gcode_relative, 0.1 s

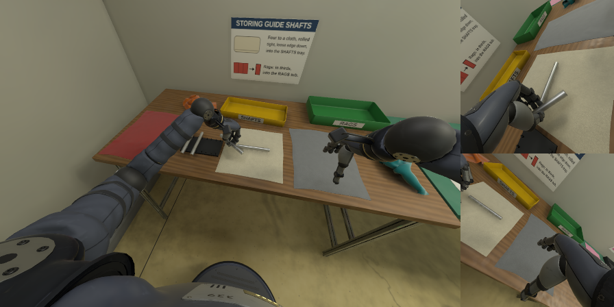R 472 -222 1002, 0 0 -100, 100 0 0, 96, tips 15 -12 123, 21 106 124, 4 106 125, -13 107 122, -28 104 102. L 594 112 904, 0 0 -100, -77 64 0, 9, tips 16 -36 123, 21 -61 125, 5 -61 124, -13 -60 121, -28 -60 109. Base. Head 12 48. Camera 127 17 1365, 65 14 -74, 21 -98 0

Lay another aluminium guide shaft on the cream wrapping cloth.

T2 G91 G1 X-0.2 Y-9.1 Z-0.2 A0.3 B0.0 C3.9 S0.0
